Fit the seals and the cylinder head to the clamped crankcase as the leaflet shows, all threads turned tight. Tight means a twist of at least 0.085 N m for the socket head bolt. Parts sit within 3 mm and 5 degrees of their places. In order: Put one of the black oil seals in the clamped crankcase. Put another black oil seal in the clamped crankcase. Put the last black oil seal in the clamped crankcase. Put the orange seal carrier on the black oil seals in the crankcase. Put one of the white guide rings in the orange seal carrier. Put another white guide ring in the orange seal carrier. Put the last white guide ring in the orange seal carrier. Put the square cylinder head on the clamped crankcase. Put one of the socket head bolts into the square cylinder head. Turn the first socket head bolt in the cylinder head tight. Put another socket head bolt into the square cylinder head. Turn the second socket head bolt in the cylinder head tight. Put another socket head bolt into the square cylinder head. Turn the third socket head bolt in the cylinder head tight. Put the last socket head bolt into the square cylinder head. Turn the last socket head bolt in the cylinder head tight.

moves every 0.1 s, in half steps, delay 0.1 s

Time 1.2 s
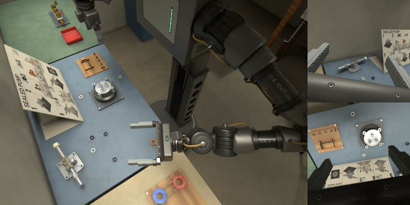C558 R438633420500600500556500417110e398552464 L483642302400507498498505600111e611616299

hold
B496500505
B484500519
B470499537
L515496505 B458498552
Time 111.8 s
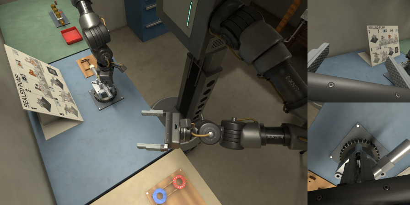C558 R448690397500600500475500403009e424591445 L490641315401507508508505600111e618616299

R500504500500626500500
R500504500500626500500
R500504500500626500500e499514503
R500504500500626500500e501502497
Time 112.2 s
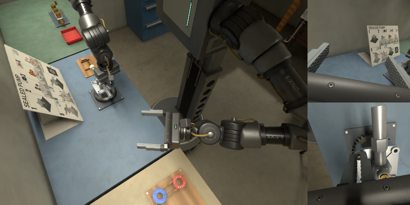C558 R448690397500600500410500457009e424596447 L490641315401507508508505600111e618616299

R498504501500626500500
R498504501499626498500e499500498
R500504500499626498500
R501504502500626500500e501500497
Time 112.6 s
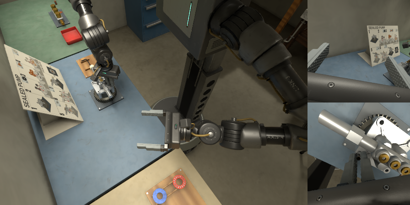C558 R448690397500600500409500542009e423596447 L490641315401507508508505600111e618615298

R501504502502626499500e501504497
R501504502502624499500e501502497
R501504502500626500500e500502500
R501504502500628500500
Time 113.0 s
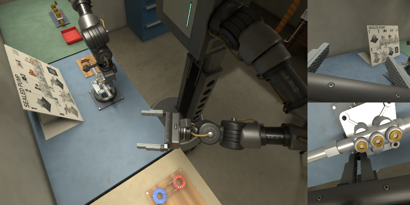C558 R448690397500600500474500597009e423596447 L490642315401507508508505600111e618615298

R501504502500626500500e501500497
R501504502500626500500e501500497
R501504502500626500500e500502500
R501504502499626498500e499502498
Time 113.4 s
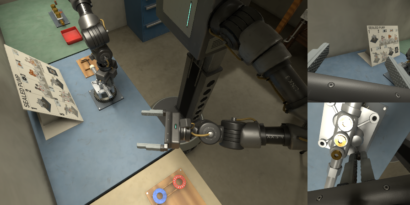C558 R448690398500600500559500581009e423596447 L490641315401507508508505600111e618615299

R501504502499626498500
R502504499500626500500e502498495
R502504499502624499500
R502504499502624499500e501514502
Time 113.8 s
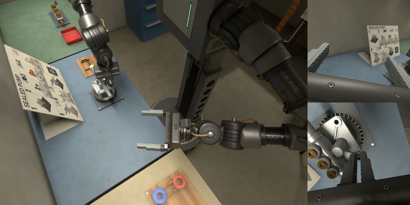C558 R448690398500600500600500507009e424596447 L490641315401507508508505600111e618615298

R502504499499626498500e500508500
R500504500499618498500e499502503
R500504500500578500500
R500504500500532500500
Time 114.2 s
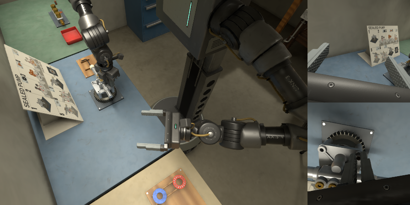C558 R448690398500600500572500431009e423597447 L490641315401507508508505600111e618615299

hold
hold
R500500500
hold
hold
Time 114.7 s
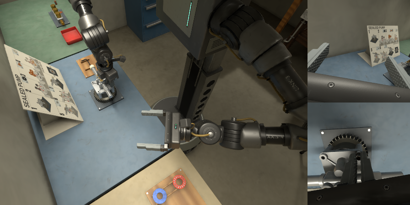C558 R448690398500600500568500426009e423598447 L490641315401507508508505600111e618615299

hold
R500500500500500500510
R500500500500500500503
R500500500500496500500
R500502500500460500500
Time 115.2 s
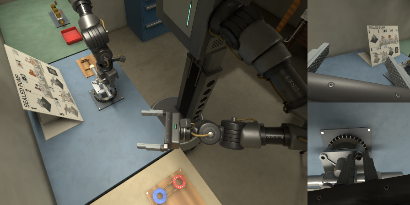C558 R448690398500600500568500427017e423597447 L490641315401507508508505600111e618615299

R500504500500414500500
R500502500500384500500e504476490
R500500500500376500500
R500500500500372500500
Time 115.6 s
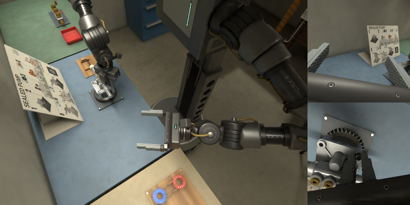C558 R448691397500600500595500468012e424595446 L490641315401507508508505600111e618615298

R501500502499372498500e503472492
R501500502499374498500
R500500500498374501500
R500500500498372501500e511468485
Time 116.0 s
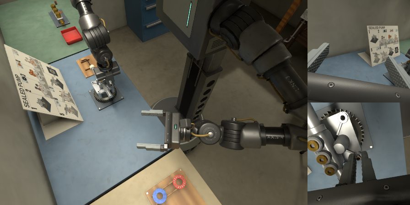C558 R448691397500600500578500563012e425589444 L490641315401507508508505600111e618615299

R500498500500372500500
R500498500500372500500
R500500500500374500500
R498500501500374500500e512472486
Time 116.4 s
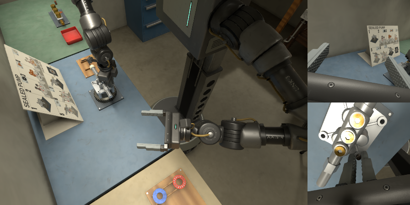C558 R448691397500600500498500600012e427582441 L490642315401507508508505600111e618615299

R498500501500374500500e509482490
R500500500500374500500
R501500502500372500500e497502503
R500500500499372498500
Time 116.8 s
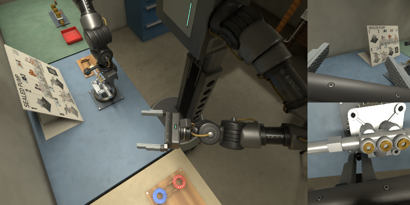C558 R448691397500600500421500561012e429580439 L490641315401507508508505600111e618615299

R500500500499374498500e497504503
R498500501500374500500
R500500500498374501500e496502506
R500498500500374500500e497504503
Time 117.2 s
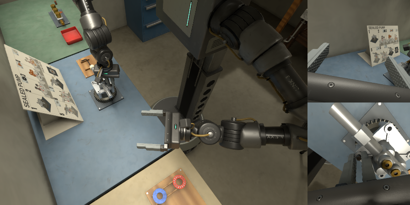C558 R448691397500600500403500477012e429580439 L490641315401507508508505600111e618615299

R500500500500372500500e497504503
R500500500500372500500e500496500
R501502502500372500500e500502500
R500498500500374500500
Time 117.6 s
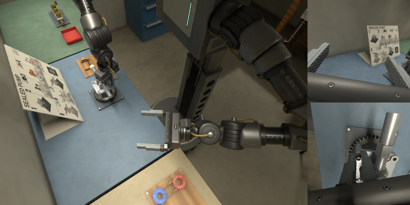C558 R448691397500600500458500409012e429580439 L490641315401507508508505600111e618615299

R500500500500376500488
R500500500500412500500
hold
R500500500499492498500
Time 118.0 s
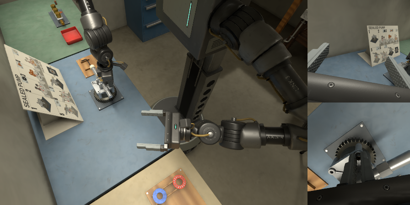C558 R448691397500600500527500404009e430577438 L490641315401507508508505600111e618615298

R500500500499502498500
R500500500500540500500
R500500500500588500500
R500500500500618500500
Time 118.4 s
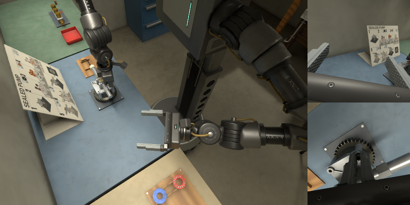C558 R448691397500600500510500401008e429579439 L490641315401507508508505600111e618615298

R500500500500626500500
R500500500500626500500
R500500500500628500500e490528513
R500500500500628500500
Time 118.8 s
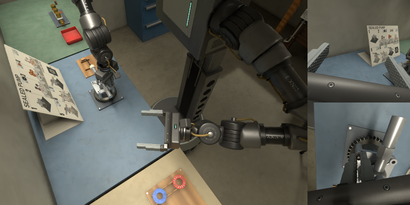C558 R448691398500600500430500429008e426585442 L490641315401507508508505600111e618615298

R500500500500626500500
R500500500500626500500
R500500500500628500500e493524509
R500500500500626500500
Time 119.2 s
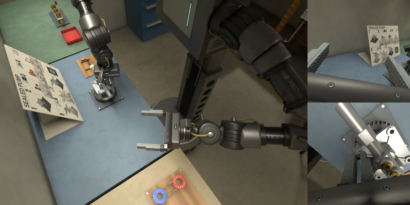C558 R448691398500600500401500511008e424591445 L490641315401507508508505600111e618615298

R500500500500626500500
R500498500500628500500
R500498500500628500500
R500498500500626500500e500504500
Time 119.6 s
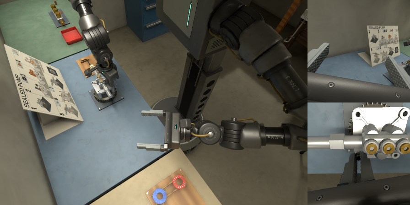C558 R448691397500600500447500585008e423597447 L490642315401507508508505600111e618615298

R500498500500626500500e500496500
R500498500500626500500e500494500
R498498501500628500500e499498503
R498498501500626500500e499500503
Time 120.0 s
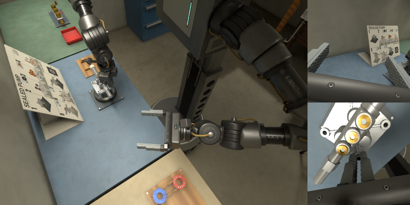C558 R448691397500600500522500598008e423597447 L490641315401507508508505600111e618615299

R498498501500626500500e500496500
R498498501502626499500
R500498500502626499500e501494497
R500498500500626500500e500496496
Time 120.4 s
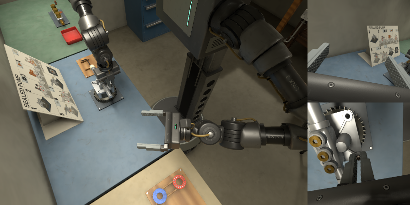C558 R448691397500600500594500534008e424597447 L490641315401507508508505600111e618615299

R500498500500628500500
R500498500500628500500e500500500
R500498500500624500500
R500498500500586500500e501500497
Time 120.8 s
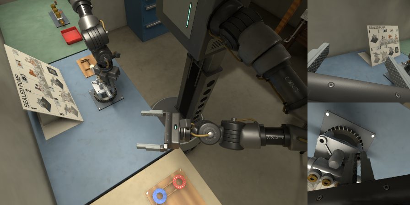C558 R448691397500600500585500448008e423598447 L490641315401507508508505600111e618615298

R500498500500540500500
hold
hold
hold
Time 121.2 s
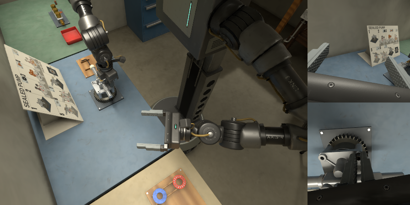C558 R448691397500600500567500426008e423598447 L490641315401507508508505600111e618615298

R500498500500498500510
R500498500500498500504
R500498500500482500500
R501500502500436500500
R501500502500394500500
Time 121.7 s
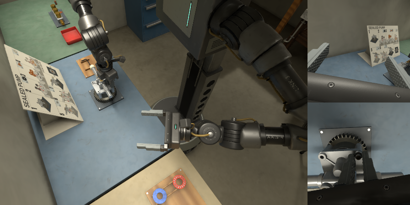C558 R448691397500600500575500433012e423597447 L490641315401507508508505600111e618615298

R501500502500378500500e504474490
R501500502500374500500
R500498500500372500500e505468487
R500500500500374500500
